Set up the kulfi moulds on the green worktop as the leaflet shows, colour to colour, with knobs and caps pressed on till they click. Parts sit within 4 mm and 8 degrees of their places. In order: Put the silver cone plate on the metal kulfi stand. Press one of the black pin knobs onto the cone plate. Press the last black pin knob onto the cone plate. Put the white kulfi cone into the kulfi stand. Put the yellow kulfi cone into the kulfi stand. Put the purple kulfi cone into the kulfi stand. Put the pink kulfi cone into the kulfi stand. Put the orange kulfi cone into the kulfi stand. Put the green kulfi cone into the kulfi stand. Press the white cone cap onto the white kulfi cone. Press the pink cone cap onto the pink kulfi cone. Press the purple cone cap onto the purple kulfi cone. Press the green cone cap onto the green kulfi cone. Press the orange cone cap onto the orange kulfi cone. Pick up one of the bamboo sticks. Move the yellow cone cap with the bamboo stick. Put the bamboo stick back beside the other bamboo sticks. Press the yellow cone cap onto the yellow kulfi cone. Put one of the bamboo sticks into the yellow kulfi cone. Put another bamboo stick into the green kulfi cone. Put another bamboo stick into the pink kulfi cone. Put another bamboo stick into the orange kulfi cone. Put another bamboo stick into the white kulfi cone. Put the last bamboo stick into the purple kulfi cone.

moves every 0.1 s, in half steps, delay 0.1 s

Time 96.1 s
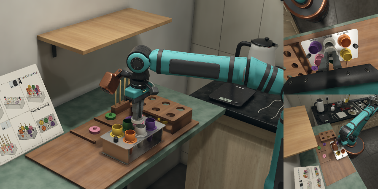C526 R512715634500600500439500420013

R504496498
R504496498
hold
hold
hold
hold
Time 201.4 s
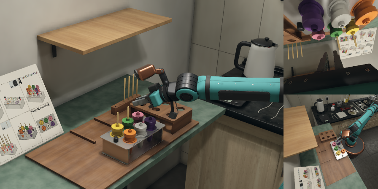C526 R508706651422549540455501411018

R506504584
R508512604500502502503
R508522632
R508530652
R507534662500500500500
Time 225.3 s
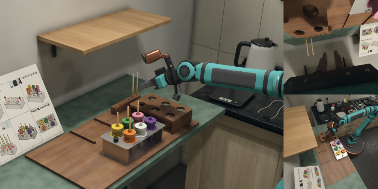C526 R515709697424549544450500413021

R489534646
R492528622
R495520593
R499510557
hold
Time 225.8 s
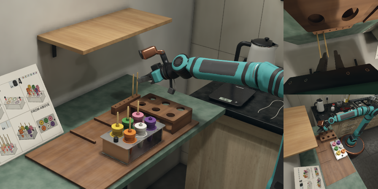C526 R512715721424549544450500413021

R501500508
hold
hold
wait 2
R481510510
R464520520500502498500
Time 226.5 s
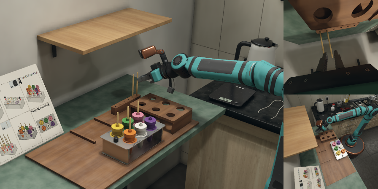C526 R512715725424548544450500414021

R453528528
R457528525
R472516515
hold
hold
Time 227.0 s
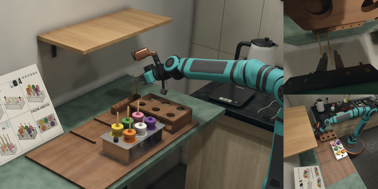C526 R505720729425549545449500414021

hold
hold
R502498500500500500479
hold
hold
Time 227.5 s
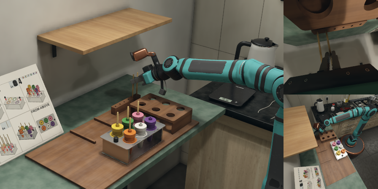C526 R504720729425549545449500414004

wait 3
R502478498
R502458498
R502440498
R502436498
R503436496500500502500
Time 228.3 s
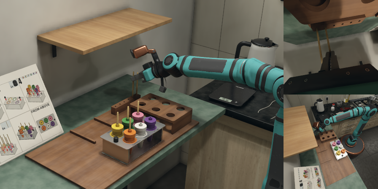C526 R504715729425549545449500414004

R511440489502498504500
R532446466507498509500
R557452441514496514500
R582460414519496522500
R598466396523496523500
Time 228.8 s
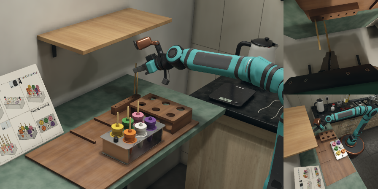C526 R509704724422544546450501413004

R605474387523496525500
R607476384525498525500
R606476380523498525500
R600472377523498521500
R585466367516498514500
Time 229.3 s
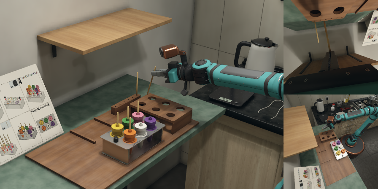C526 R530699702415521549451507413004

R562462364
R538464377502496500500
R518468399497496494500
R505474421495496493500
R498476434495498493500
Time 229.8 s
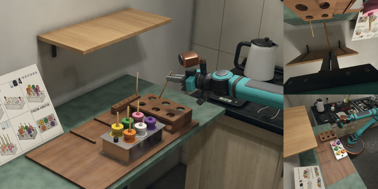C526 R540693679414517548452509413004

R497476438495498493500
R495476440495498493500
R495474438495498493500
R494474432493498491500
R493472424493498489500
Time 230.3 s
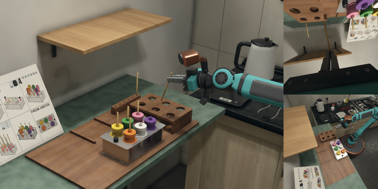C526 R539688667415523547454509412004

R491470410493498489500
R488470399493498489500
R485472391493498491500
R481476393493498493500
R480482402493498495500
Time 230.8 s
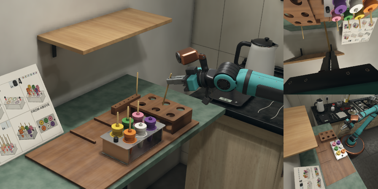C526 R538683648416531545455508411004

R480490420
R476498434496498498500
R461508442494498499500
R439518447491500495500
R409528465485502490500
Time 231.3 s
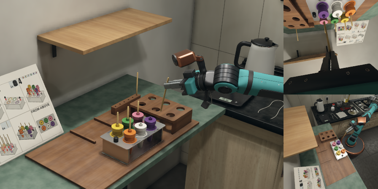C526 R534681635417534543456506410004

R392536487482504484500
R396536506482504482500
R417530514486502486500
R451516512491502491500
hold
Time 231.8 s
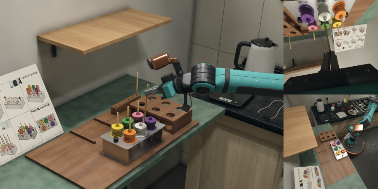C526 R516688632421546541455501411004

R494500501
hold
hold
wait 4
R504504500500500502500
R506510499502500502500
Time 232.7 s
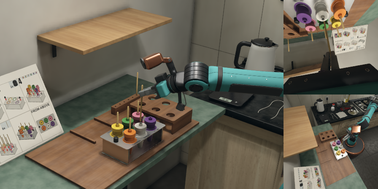C526 R513689633422548540454500411004

R506514499
R506516497
R504520498
R502526498
R502544498
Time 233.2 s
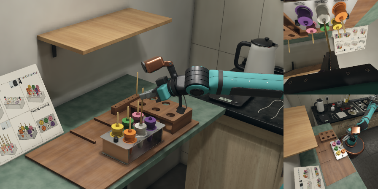C526 R514693633422548540454500411004

R502562500
R502578498
R502586498
R502584498
R502576498
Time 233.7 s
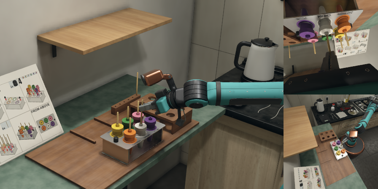C526 R513705633422547541454501411004

R502560498
R502544498
R500524498
hold
hold
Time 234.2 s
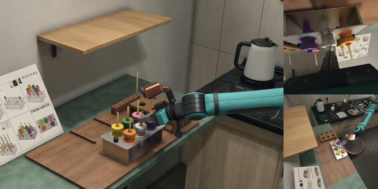C526 R513716633422548540454501411004

hold
hold
R502500498500500500514
hold
hold
hold
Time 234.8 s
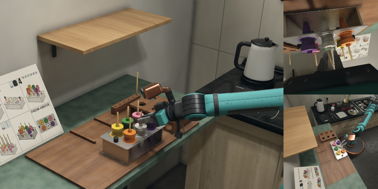C526 R513716633422548540454500411018

hold
hold
hold
hold
hold
R515484492
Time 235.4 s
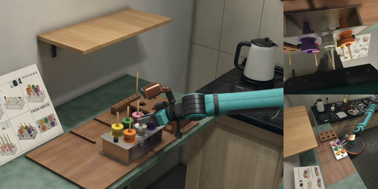C526 R513716633422548540454500411018

R528472485
R538462479
R538460479
R530462484
R521462493
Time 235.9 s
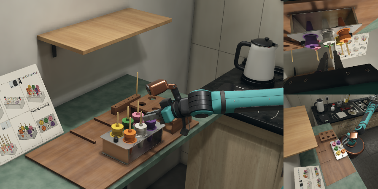C526 R519711630422547540454500411018

R514468516
R507472545
R506478582
R507482612
R508486634
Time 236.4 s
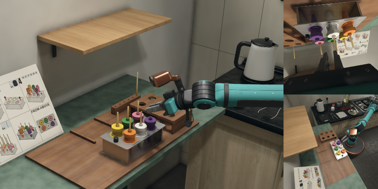C526 R521705640422548540455500411018

R509486644
R508492652
R509498658
R510510666
R510522668
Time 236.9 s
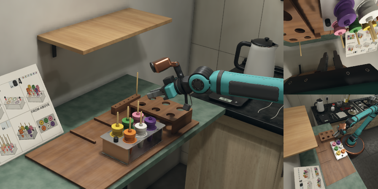C526 R522705669422548539455500411018

R510534670500502500503
R510542668
R506544666
R500540667
R490532664
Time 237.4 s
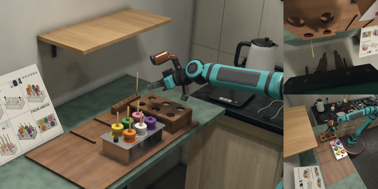C526 R522712702422548540455499411021

R481524659
R475512642
R474504616
R479500579
R489498542502500500500
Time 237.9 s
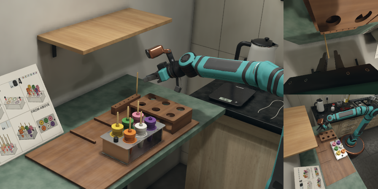C526 R518715729422548540455500411021

hold
hold
R500498500
hold
hold
hold
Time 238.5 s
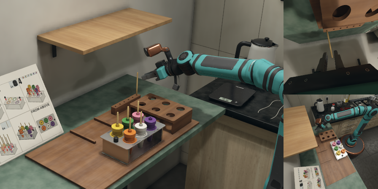C526 R517715731422548540455500411021

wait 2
R483510508
R464522518
R453530526498500500500
R454528524
R471516514
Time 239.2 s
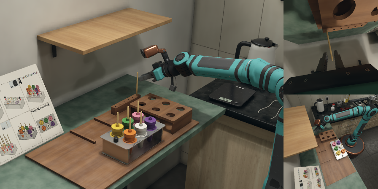C526 R512719734422549540455500411021

R487506506500500500500
hold
hold
hold
R500498498500500500479
hold
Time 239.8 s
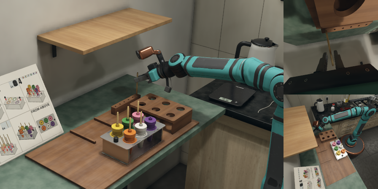C526 R509721735422549540455500411021

hold
hold
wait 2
R502478498
R502458498
R502438498
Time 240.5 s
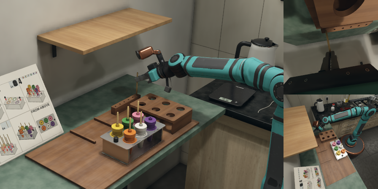C526 R509720735422549540455500411004

R502430498
R502436498
R505442495502500504500
R521450477509500511500
R541456453519498520500
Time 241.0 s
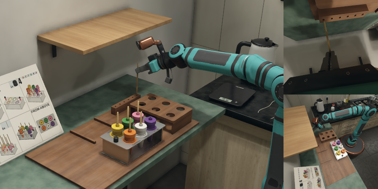C526 R509709735422549540455500411004

R561464422525498525500
R574476398530498529500
R576480382525498523500
R573480368518498518500
R564472359509498507500
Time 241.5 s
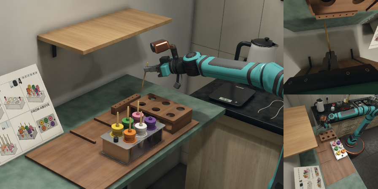C526 R519702721415529544455506411004

R557468352500496500500
R552464349495496495500
R550462347491496491500
R544458348491498491500
R540456350491498489500
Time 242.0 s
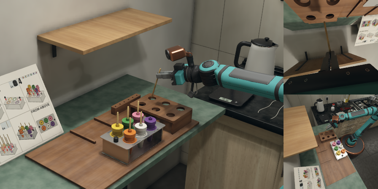C526 R531697693414527543457507410004

R530454361491498489500
R520454379491498489500
R509460406491500489500
R500468434
R489474439493502491500
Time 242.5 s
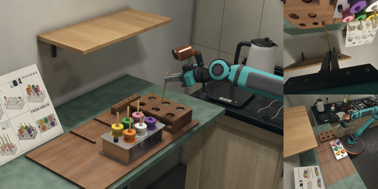C526 R537688667416536541458505409004

R478478434493502491500
R456488423491502489500
R438502417489504489500
R426518424489504491500
R430524438489506493500
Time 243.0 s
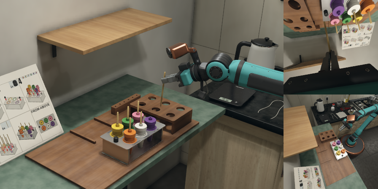C526 R531685652420545540456503410004

R449522458
hold
R489504489
R498500496
hold
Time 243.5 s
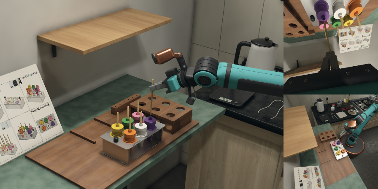C526 R522689645422548540454500411004

hold
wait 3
R502504500
R502510500
R502516500
R502518500
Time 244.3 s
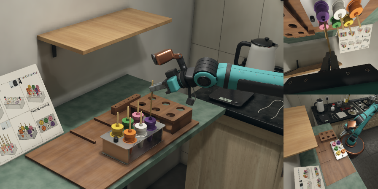C526 R522690645422548540454500411004

R502522500
R502526500
R502542498
R502560498
R500578498
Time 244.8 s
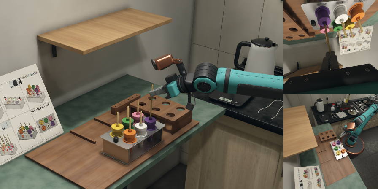C526 R523697645422548540454500411004

R500586498
R500584498
R502578498
R502560498
R502544498
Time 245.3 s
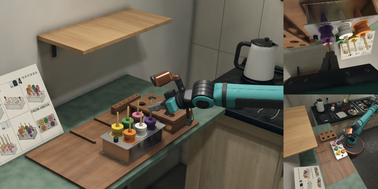C526 R523713645422548540454500411004

R502524498500500498500
R502512498
hold
hold
hold
R500498500500500500514
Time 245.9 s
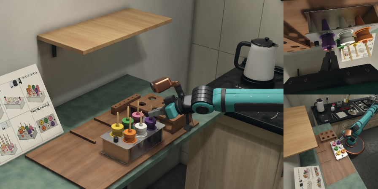C526 R523716645422549540454500411004

hold
hold
hold
hold
hold
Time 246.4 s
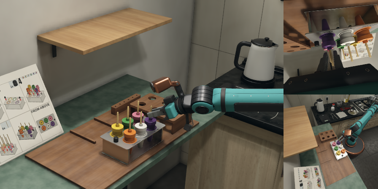C526 R523716645422549540454500411018

R515484490
R528472483
R538460477
R542460477500500502515
R547462470
R556464461500500500536
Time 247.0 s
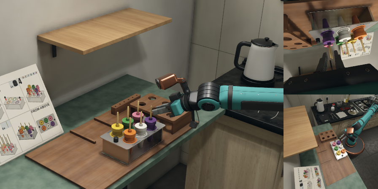C526 R529710642422548540454500411033

R566464448
R573466441500500500515
R566472446
R555478455
R533486472
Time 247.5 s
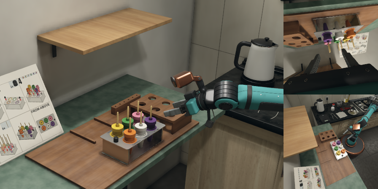C526 R542704632422548540454500411070

hold
hold
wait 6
R498500496
R496500497
hold
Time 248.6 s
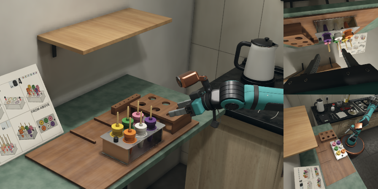C526 R544703631422548540454500411070

hold
hold
hold
hold
hold
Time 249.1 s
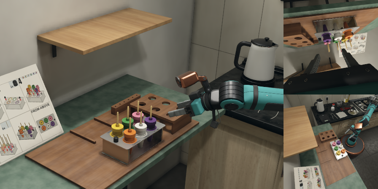C526 R544703630422548540454500411070

hold
hold
hold
hold
hold
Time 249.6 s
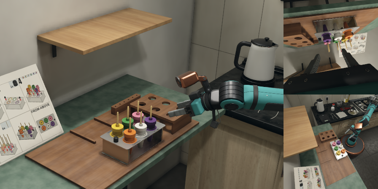C526 R544703630422548540454500411070

done
